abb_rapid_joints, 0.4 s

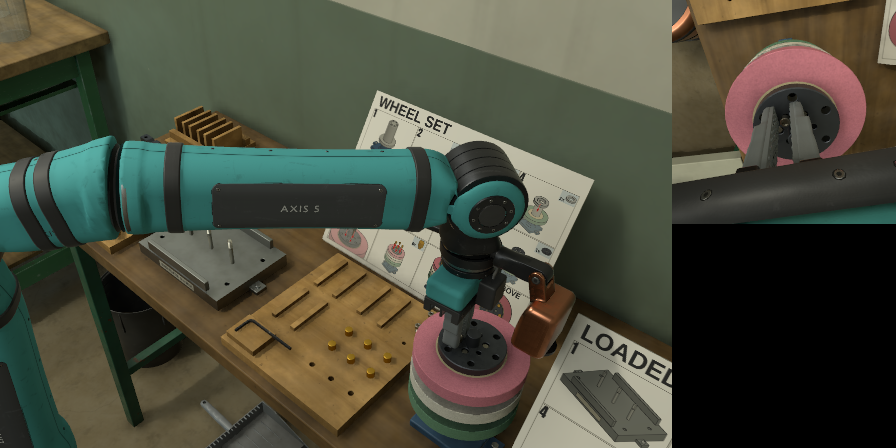R joints 58 -1 96 0 85 44, 373 -495 1008, 0 0 -100, 98 -20 0, 13. Base. Camera -211 -608 1644, 70 34 -62, 44 -90 0
MoveAbsJ [57.7,-1.2,96.1,0.0,85.0,43.8], vmax, fine, tool0;
g_MoveTo 13.2;
Set_base [0.0,0.0,0.0];

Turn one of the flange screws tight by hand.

MoveAbsJ [58.3,-1.3,96.3,0.0,85.0,-13.9], vmax, fine, tool0;
Set_base [0.1,0.2,0.0];
